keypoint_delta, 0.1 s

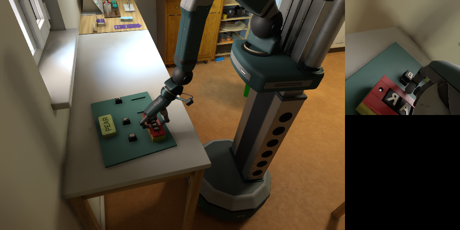R -52 637 627, -1 100 -5, -91 -3 -40, 31, tips 16 16 108, 16 78 108, 6 45 63. Camera 1479, 2 67 74, 100 -3 0

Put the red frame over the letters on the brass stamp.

R494501497498498499526502512t500508498i501492498m500500500
